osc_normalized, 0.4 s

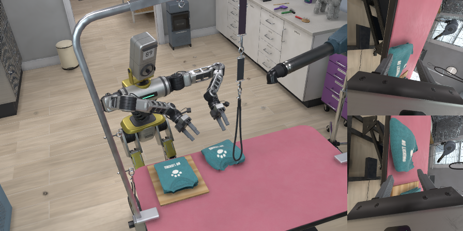R 437 125 997, 79 31 -53, 49 19 85, 64. L 449 318 996, 85 -5 -52, 52 -3 85, 64. Base. Camera 1774 -573 2189, -75 33 -57, 45 89 -8

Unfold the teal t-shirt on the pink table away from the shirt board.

[0.027, 0.008, 0.008, 0.036, 0.027, -0.048, -0.16, 0.035, 0.001, 0.008, 0.044, 0.007, -0.042, -0.11, 0.000, 0.000, 0.000]
